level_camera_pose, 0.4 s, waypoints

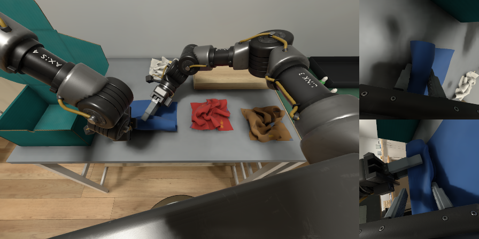R -124 463 331, -55 46 -70, 0 84 55, 52. L -194 481 315, -11 84 52, -1 -53 85, 32. Base. Head -14 55. Camera 512, 0 82 57, 100 0 0
R469616333445546430500584555052 L451620329489584552499447585032 B500500500 E500500

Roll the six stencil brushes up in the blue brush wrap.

R469616333445549433500581559068 L451620329489586549499450587031
